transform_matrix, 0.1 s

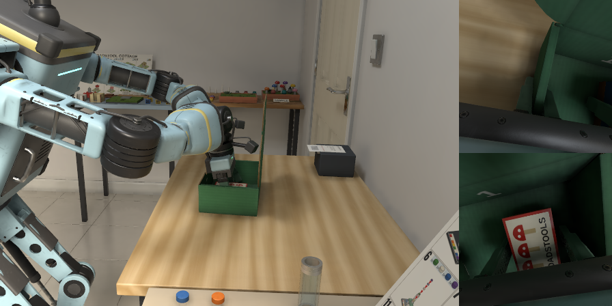R 571 -59 17, 20 -4 -98, -14 -99 1, 74. L 598 82 23, 52 -6 -85, -12 -99 0, 10. Base. Camera 527 -1039 437, 4 96 -29, 100 -3 2
right matrix: 0.969 -0.145 0.201 0.571 -0.140 -0.989 -0.036 -0.059 0.204 0.007 -0.979 0.017; gripper: 0.074
left matrix: 0.846 -0.121 0.519 0.598 -0.102 -0.993 -0.064 0.082 0.523 0.001 -0.852 0.023; gripper: 0.010
base: 0.000 0.000 0.000

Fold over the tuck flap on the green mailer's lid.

right matrix: 0.969 -0.145 0.199 0.571 -0.141 -0.989 -0.036 -0.059 0.202 0.006 -0.979 0.021; gripper: 0.075
left matrix: 0.838 -0.114 0.534 0.599 -0.100 -0.994 -0.055 0.081 0.537 -0.008 -0.844 0.012; gripper: 0.008
